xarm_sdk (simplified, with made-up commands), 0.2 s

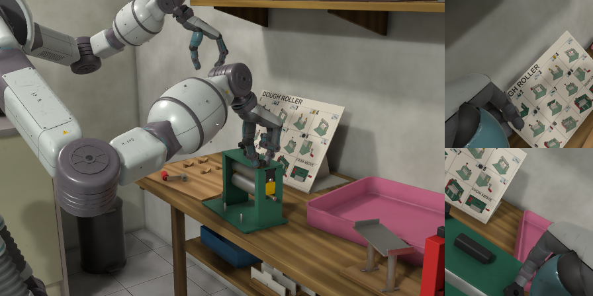R 664 -338 1001, -2 1 -100, 99 17 -1, 10, tips 17 36 153, 24 77 154, 9 56 78. L 721 203 1187, 0 1 -100, -99 12 0, 52, tips 21 -22 153, 30 -94 155, 5 -94 154. Camera 60 -1564 1433, 36 89 -28, 93 -38 -1
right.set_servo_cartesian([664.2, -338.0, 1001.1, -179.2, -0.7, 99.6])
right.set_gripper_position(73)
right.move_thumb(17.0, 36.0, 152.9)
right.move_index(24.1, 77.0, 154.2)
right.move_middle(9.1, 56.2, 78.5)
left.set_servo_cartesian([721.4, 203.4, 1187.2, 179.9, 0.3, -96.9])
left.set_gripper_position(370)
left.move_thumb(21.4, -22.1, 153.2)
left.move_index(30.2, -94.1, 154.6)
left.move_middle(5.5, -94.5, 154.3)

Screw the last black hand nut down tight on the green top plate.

right.set_servo_cartesian([665.2, -337.0, 1000.1, -179.2, -0.7, 88.6])
right.set_gripper_position(0)
right.move_thumb(27.6, 58.0, 146.9)
right.move_index(26.0, 60.1, 149.2)
right.move_middle(9.1, 56.3, 78.4)
left.set_servo_cartesian([722.1, 203.6, 1186.8, 179.9, 0.3, -96.9])
left.set_gripper_position(372)
left.move_thumb(21.5, -21.8, 153.2)
left.move_index(30.2, -93.5, 154.6)
left.move_middle(5.5, -94.6, 154.3)
